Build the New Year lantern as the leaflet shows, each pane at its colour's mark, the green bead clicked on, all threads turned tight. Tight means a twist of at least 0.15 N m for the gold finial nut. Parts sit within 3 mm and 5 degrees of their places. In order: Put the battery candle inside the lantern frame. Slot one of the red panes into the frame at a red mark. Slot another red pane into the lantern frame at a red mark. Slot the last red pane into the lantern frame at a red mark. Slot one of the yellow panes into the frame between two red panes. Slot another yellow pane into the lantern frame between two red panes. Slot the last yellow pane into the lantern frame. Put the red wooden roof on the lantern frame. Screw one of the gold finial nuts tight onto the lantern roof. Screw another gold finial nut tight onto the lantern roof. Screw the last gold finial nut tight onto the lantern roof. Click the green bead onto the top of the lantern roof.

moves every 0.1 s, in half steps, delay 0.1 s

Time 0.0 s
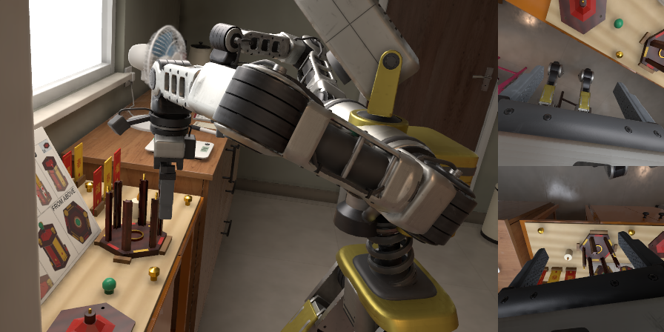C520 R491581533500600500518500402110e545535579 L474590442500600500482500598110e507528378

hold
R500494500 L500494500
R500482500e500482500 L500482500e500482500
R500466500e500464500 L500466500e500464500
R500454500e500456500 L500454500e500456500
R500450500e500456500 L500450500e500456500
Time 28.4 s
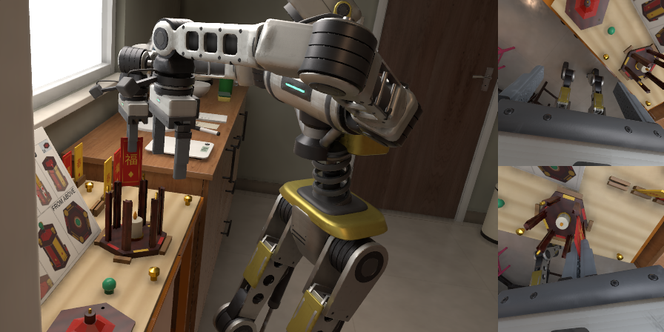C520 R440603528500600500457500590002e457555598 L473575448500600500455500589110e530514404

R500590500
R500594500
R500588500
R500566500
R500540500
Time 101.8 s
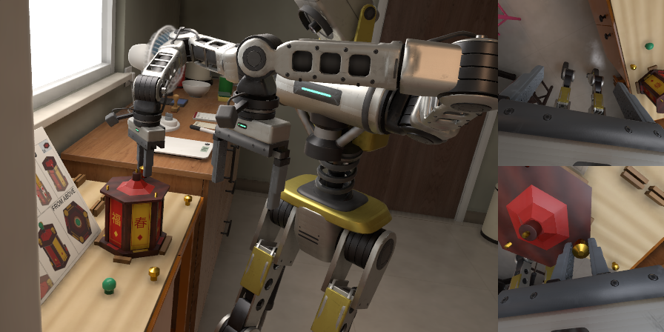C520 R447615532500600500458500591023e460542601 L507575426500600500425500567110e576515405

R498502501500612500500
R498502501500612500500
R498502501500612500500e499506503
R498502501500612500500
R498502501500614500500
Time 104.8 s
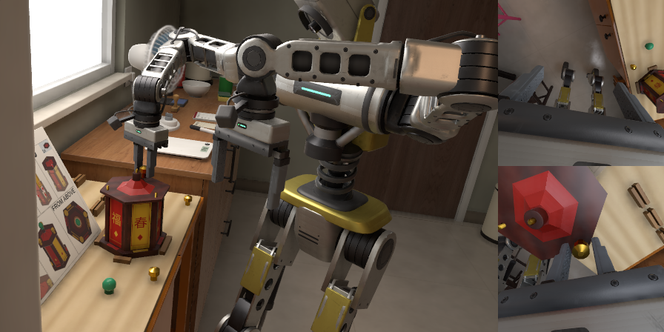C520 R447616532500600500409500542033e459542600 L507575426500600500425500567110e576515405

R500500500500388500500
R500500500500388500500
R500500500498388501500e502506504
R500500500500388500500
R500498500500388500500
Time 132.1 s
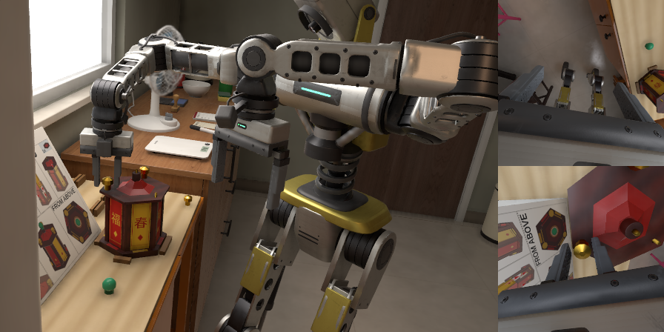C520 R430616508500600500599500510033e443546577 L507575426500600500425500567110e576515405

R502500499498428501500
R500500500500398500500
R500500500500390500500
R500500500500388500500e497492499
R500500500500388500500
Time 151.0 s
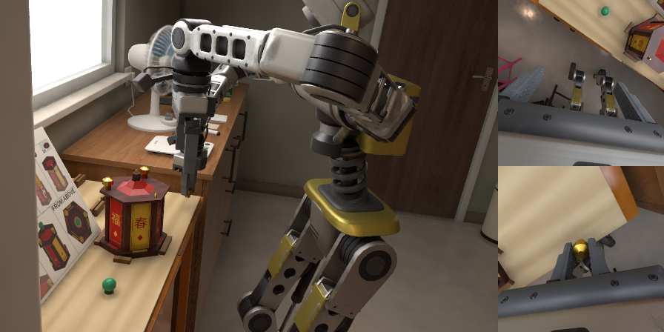C520 R472643574500600500531500595023e496554632 L480575456500600500476500597110e532518407

R491458456500402500500e472486479
R492460454500402500500e471488477
R492460454498402501500e471488473
R492462454500402500500e468484470
R491464452500404500500e468484470
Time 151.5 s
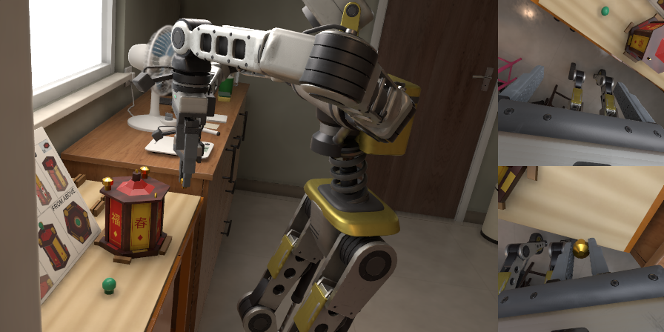C520 R470631562499600500442500581023e488549625 L479575456500600500476500597110e532518407

R491464452499404498500e468484465
R491462452499402498500e469482463
R491464452500402500500e470480465
R492466449498402501500e471480460
R493466451500402500500
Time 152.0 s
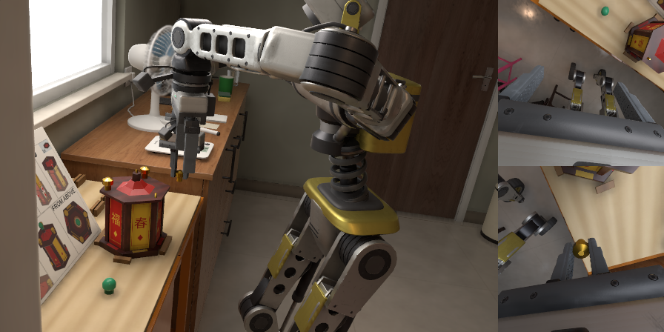C520 R467622548500600500400500501023e480545615 L480575456500600500476500597110e532519407

R491464452500402500500
R490466450499404498500
R490468450500404500500
R492468449498402501500
R492468449498402501500e482480451
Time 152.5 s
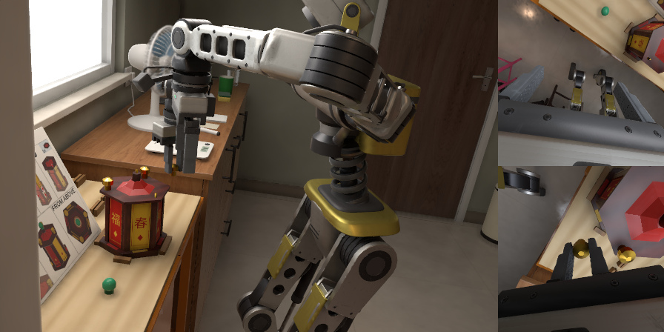C520 R465612534500600500439500421023e473541603 L479575456500600500476500597110e532518407

R489468448500402500500
R489470448500402500500
R491472447500402500500
R490474446500402500500
R490478444498402501500
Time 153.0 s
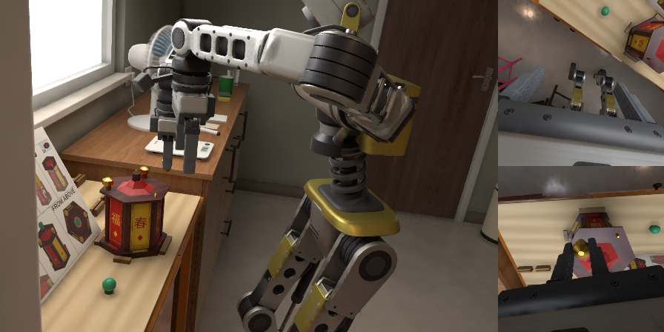C520 R462604520500600500528500404023e469537589 L479575456500600500476500597110e532518407

R490486444498402501500e492496449
R489504448500402500500e493502447
R491520456500408500500
R496534476500438500500
R499538492498472501500
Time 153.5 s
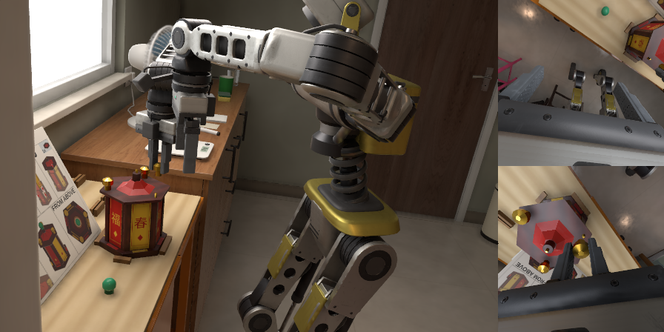C520 R460604506501600500592500460023e467539576 L479575456500600500476500597110e532518407

R500524500498490501500
hold
hold
R499510498
R497520499
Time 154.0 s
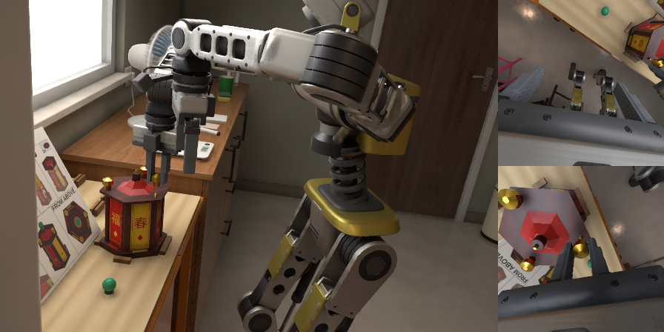C520 R460608506500600500595500467023e467542576 L480575456500600500476500597110e532518406

R499522498
R500520500
R500518500
R500516500
R500510500
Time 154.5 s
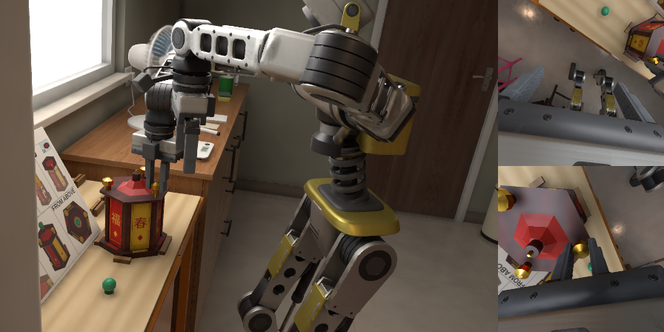C520 R460614505500600500595500467023e467544576 L480575456500600500476500597110e532518406

hold
hold
R498504501500548500500
R498504501500598500500
R498504501502616499500
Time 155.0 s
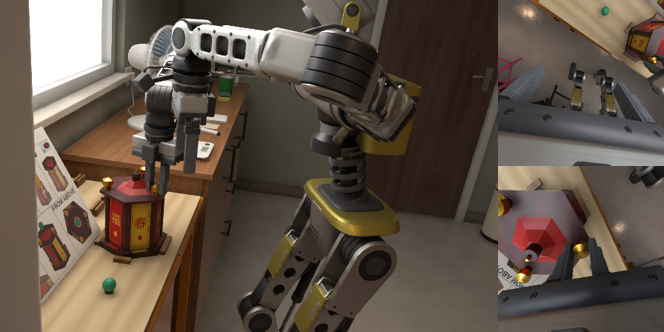C520 R460615505500600500584500445023e467545576 L480575456500600500476500597110e532518406

R498504501502618499500e499494498
R498504501500620500500
R498504501500620500500
R498504501502618499500
R498504501502618499500
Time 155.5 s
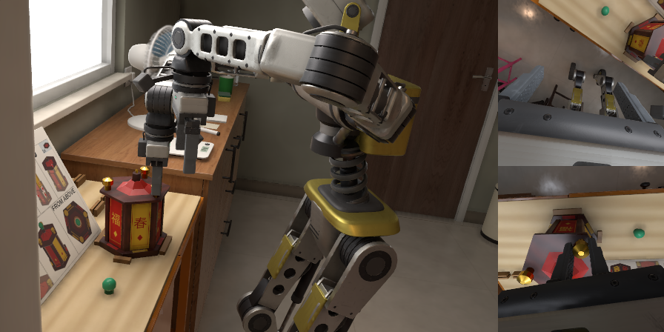C520 R460615505500600499488500401023e467544575 L480575456500600500476500597110e532518407

R498504501500618500500
R498504501500618500500
R498504501502620499500
R498504501502620499500
R499504503500618500500
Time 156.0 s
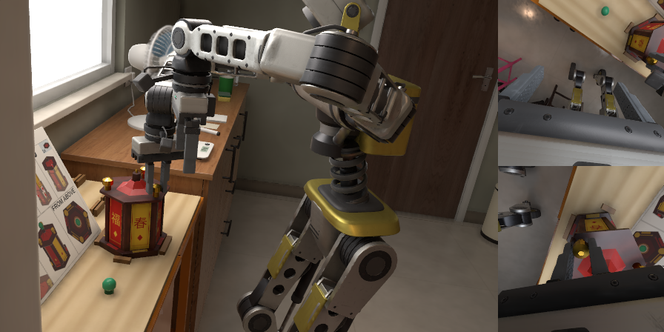C520 R460615505500600500406500467023e467545575 L480575456500600500476500597110e532518407

R499504503500618500500e499494498
R499504503502618499500
R499504503502618499500
R499504503500618500500
R499504503500618500500
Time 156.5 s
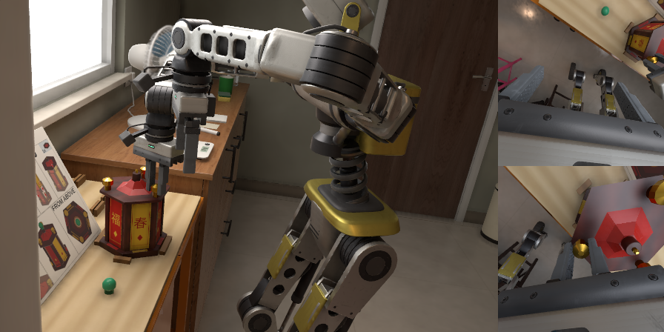C520 R459615505499600500428500569023e467544575 L480575456500600500476500597110e532518407

R499502503501620497500
R499502503499620498500
R501502502500618500500
R501502502500616500500
R500502500500616500500e500498500
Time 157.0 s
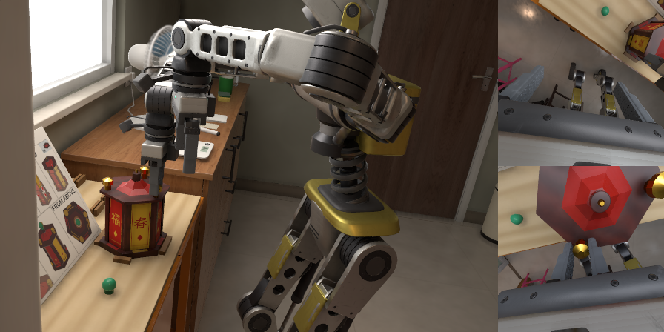C520 R459615505500600500531500595023e467545576 L480575456500600500476500597110e532518407

R500502500500618500500
R500502500500618500500
R500502500500608500500
R500502500500568500500
hold
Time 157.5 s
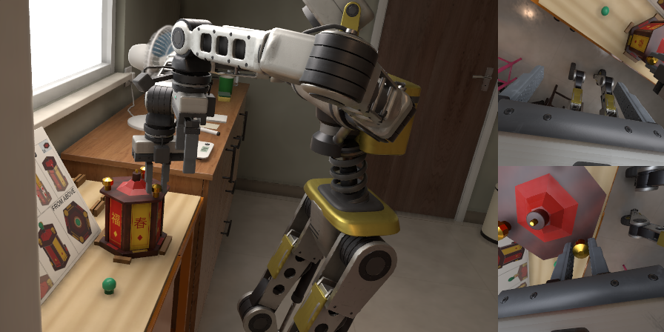C520 R460615505500600500598500522023e467545576 L480575456500600500476500597110e532518407

hold
hold
R498502501500500500510
hold
hold
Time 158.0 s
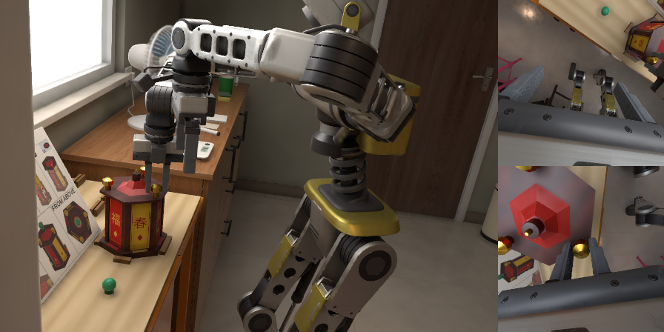C520 R459615505500600500599500517033e467545576 L480575456500600500476500597110e532518406

hold
R500500500500474500500
R500500500500428500500
R500500500500398500500e500496500
R500500500500388500500
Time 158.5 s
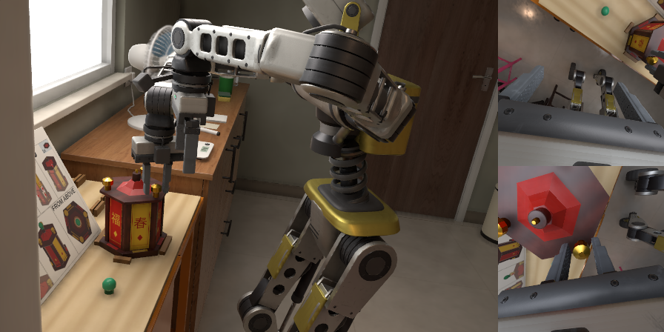C520 R459615506500600500581500559033e467545576 L479575456500600500476500597110e532518406

R501500497500386500500
R499500498500388500500
R500500500500388500500
R500500500500388500500
R500500500500388500500
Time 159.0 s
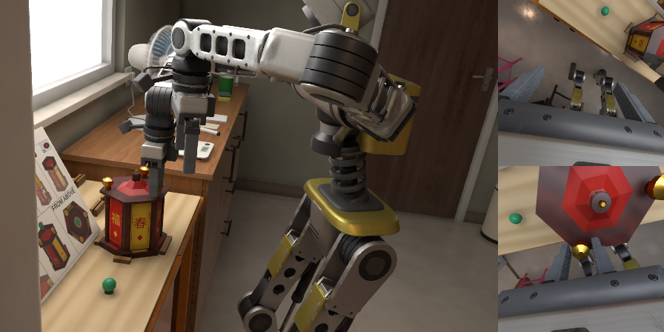C520 R459615505500600500487500599033e467545575 L480575456500600500476500597110e532518406

R500500500500388500500e499490498
R500500500500388500500
R500498500500388500500
R501500502499388498500
R501500502499386498500
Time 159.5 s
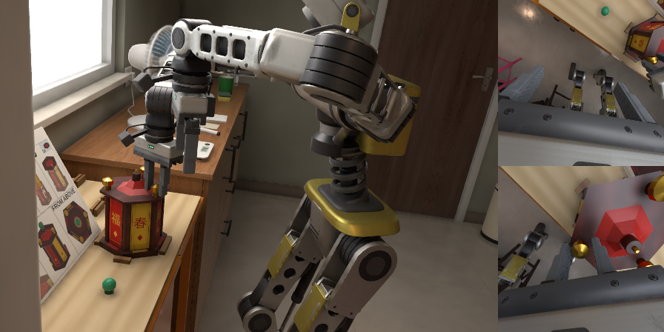C520 R459615505500600500407500536033e467544575 L480575456500600500476500597110e532518407

R500500500500386500500
R500500500500388500500
R500500500500388500500
R500500500500388500500
R500500500500388500500
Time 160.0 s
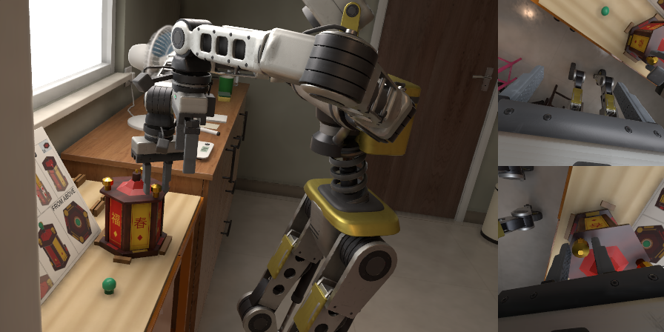C520 R459615506500600500424500435033e467545576 L479575456500600500476500597110e532518407

R499500498499388498500
R499500498499388498500e500496500
R500500500500388500500
R502500499500412500467
R502502499500458500500
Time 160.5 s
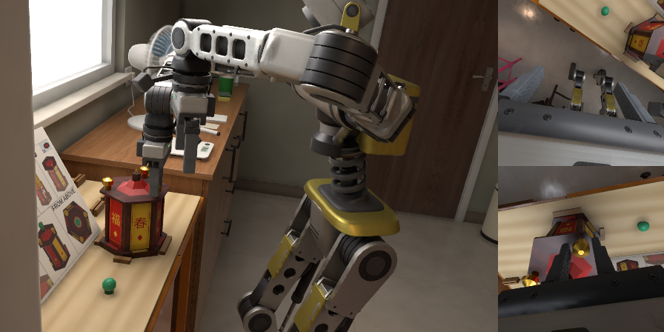C520 R459615505500600500513500401023e467545575 L480575456500600500476500597110e532518407

hold
hold
R500502500500526500500
R500502500500570500500
R500502500500602500500
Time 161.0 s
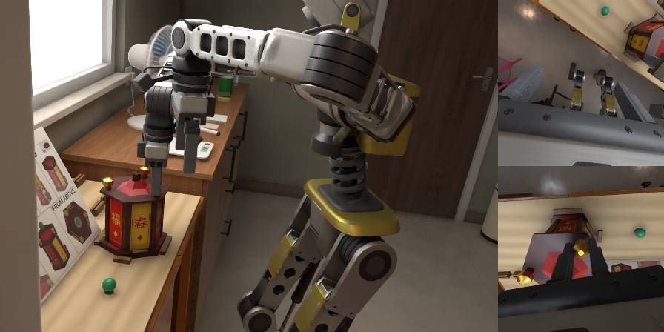C520 R459615505500600500493500400023e467545575 L480575456500600500476500597110e532518407

R500502500500612500500
R500502500500614500500e499492498
R500502500500614500500
R500502500500614500500
R499502498500612500500
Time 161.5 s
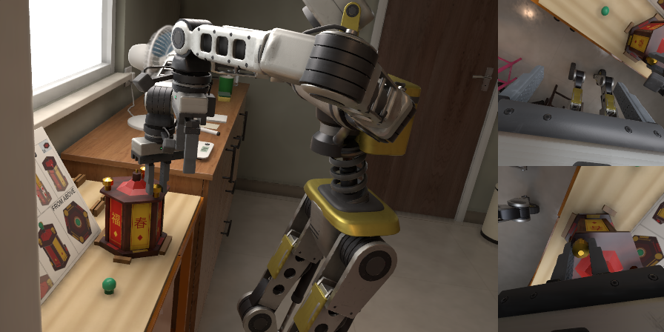C520 R460615505500600500409500458023e467544576 L480575456500600500476500597110e532518407

R499502498500612500500
R497502499500614500500
R497502499500614500500
R498502501502612499500
R498502501502612499500
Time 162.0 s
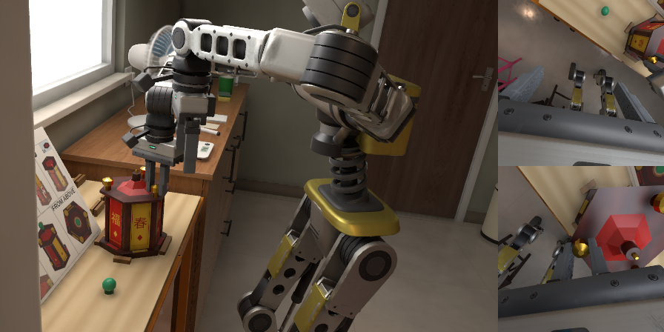C520 R460615505500600500420500560023e467545576 L480575456500600500476500597110e532518407

R498502501500612500500
R498502501500614500500
R498502501500614500500e499494498
R498502501500612500500
R498502501502612499500
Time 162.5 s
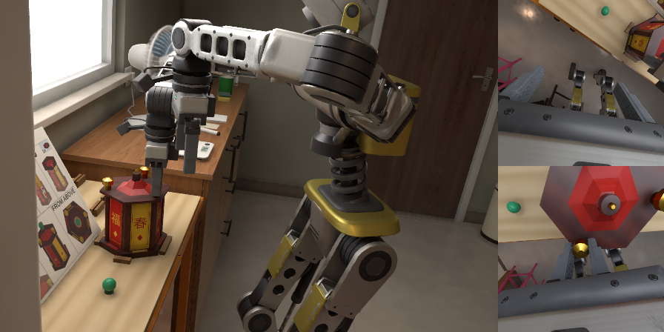C520 R460615505500600500514500599023e467544575 L480575456500600500476500597110e532519407

R496502502502612499500
R496502502502614499500
R499502503502614499500
R499502503502612499500
R499502503502586499500
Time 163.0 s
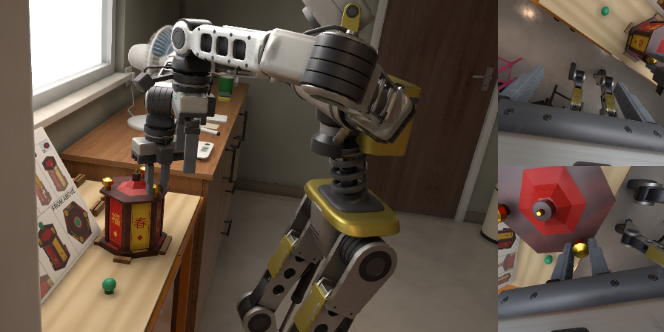C520 R460615505500600500594500535023e467545575 L480575456500600500476500597110e532519407

R499502503502542499500
hold
hold
R498502501502500499510
hold
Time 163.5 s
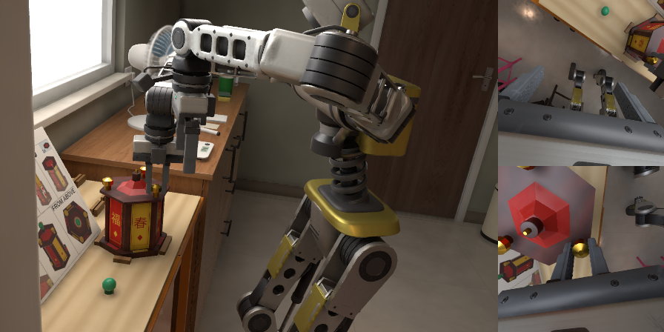C520 R460615505500600500599500517025e467545575 L480575456500600500476500597110e532519407

hold
hold
R502500499500492500500
R500500500500452500500
R500500500500410500500
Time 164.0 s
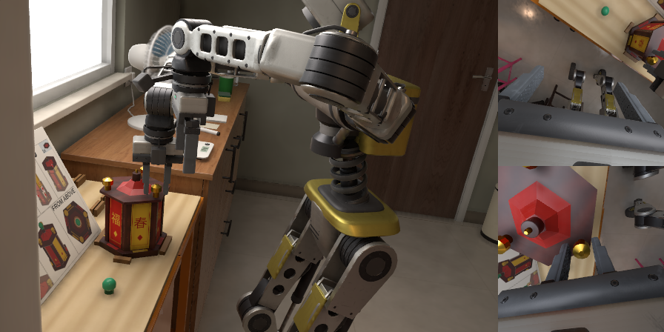C520 R459616505500600501595500532033e467545575 L479575456500600500476500597110e532519407

R500500500499392498500
R500500500499388498500
R500500500498386501500e499490498
R500498500498386501500
R500498500500388500500
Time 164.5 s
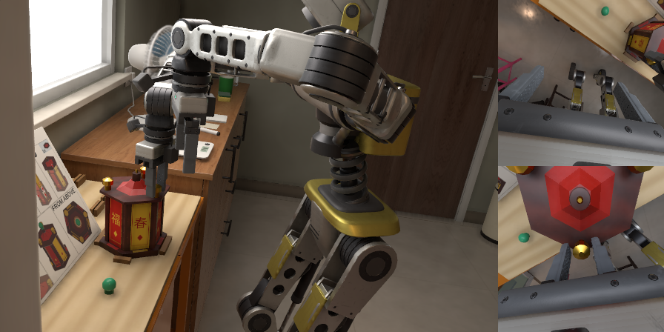C520 R459615505500600500518500598033e467544575 L479575456500600500476500597110e532518407

R500500500500388500500
R500502500500388500500
R500500500500388500500
R500500500500388500500
R500500500500388500500
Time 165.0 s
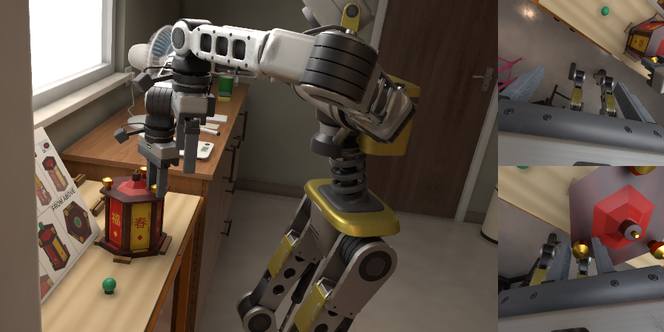C520 R459615505500600500423500564033e467545575 L480575456500600500476500597110e532518407

R500500500500388500500
R500500500499388498500
R500500500499386498500e500496500
R500500500498386501500
R500500500498388501500
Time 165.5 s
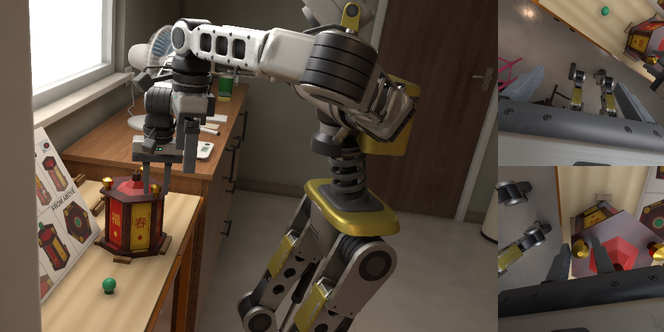C520 R459615505500600500407500462033e467545575 L479575456500600500476500597110e532518407

R500502500500388500500
R500500500500388500500
R500500500500388500500
R500500500500388500500
R500500500500396500467
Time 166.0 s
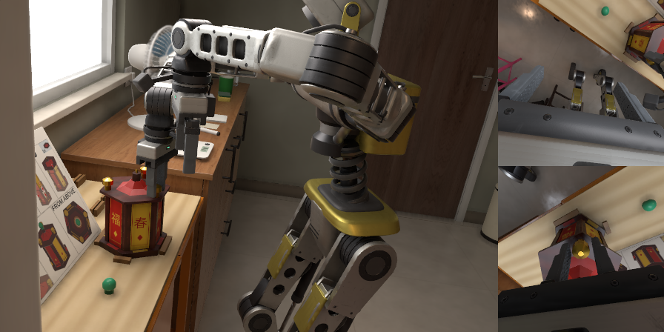C520 R459616505500600500488500401033e467545576 L480575456500600500476500597110e532518406

R500500500500434500500
hold
hold
R500500500500508500500
R500500500500548500500e499490498
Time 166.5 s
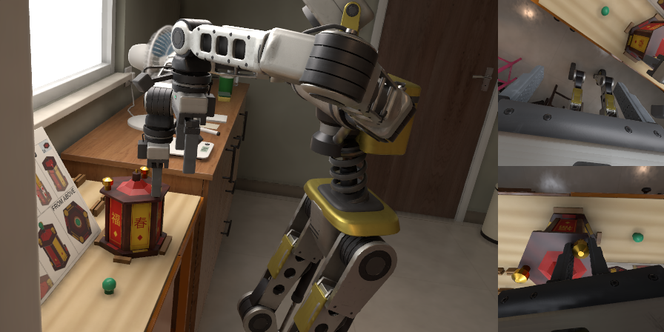C520 R460616505500600500515500401023e467545575 L480575456500600500476500597110e532518406

R500500500500590500500
R500500500500608500500
R500500500500612500500
R500500500500612500500
R500500500500612500500
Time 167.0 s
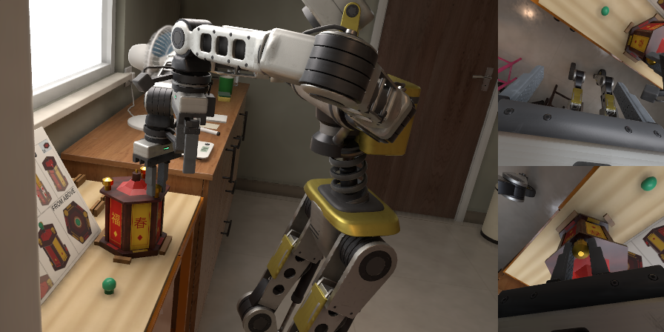C520 R460616505500600500427500432023e467545576 L479575456500600500476500597110e532518407

R500500500500614500500
R500500500502614499500
R500500500502612499500
R500500500500612500500
R498500501500612500500e500498500
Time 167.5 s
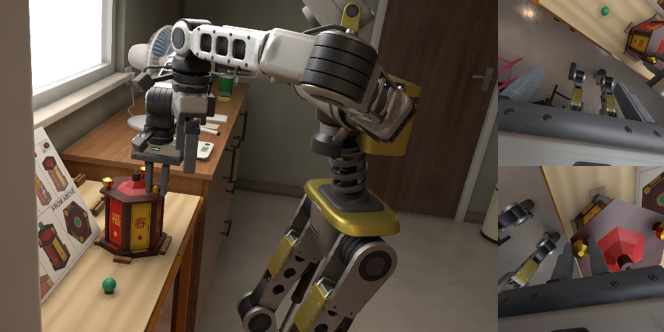C520 R460616505500600500405500531023e467545576 L480575456500600500476500597110e532518407

R498500501500612500500
R498500501500614500500
R498500501500614500500
R498500501500612500500e499494498
R498500501500612500500
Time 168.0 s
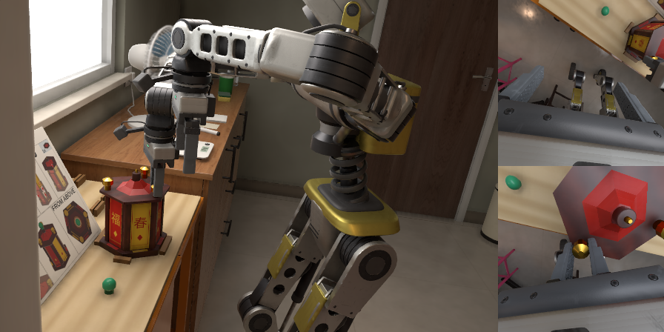C520 R460616505500600500482500598023e467545575 L480575456500600500476500597110e532518406

R498500501500612500500
R498500501500612500500
R500502500500614500500
R500502500500614500500
R498502501500612500500
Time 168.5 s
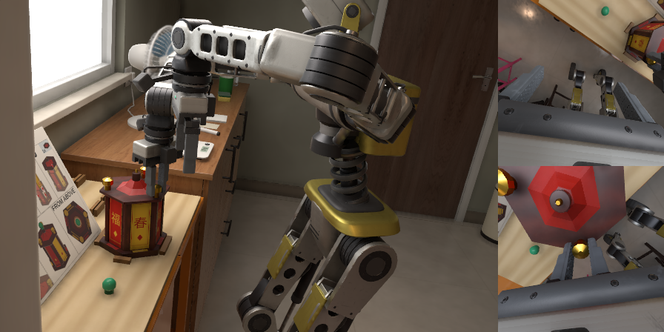C520 R460616505500600500578500563023e467545575 L480575456500600500476500597110e532519407

R498500501500604500500
R498500501500566500500
hold
hold
R498500501500500500500
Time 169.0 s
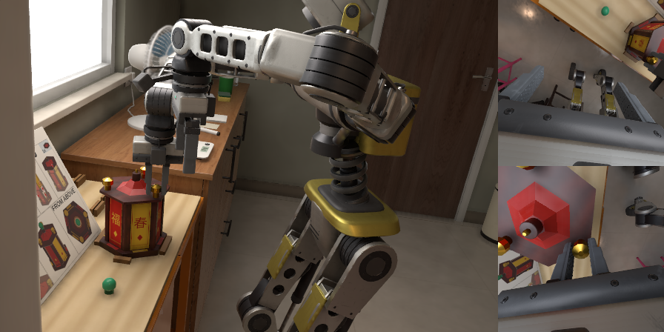C520 R460616505500600500599500517023e467546575 L480575456500600500476500597110e532519407

R498500501500500500510
hold
hold
R502500499
R502500499500492500500
R502500499500452500500
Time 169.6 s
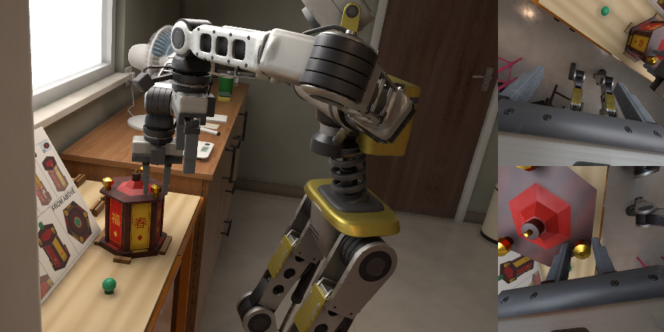C520 R459616505500600500598500518033e467546576 L479575456500600500476500597110e532519407

R500500500500410500500e500494500
R500500500500392500500
R500500500500388500500
R500502500500386500500
R500500500500388500500
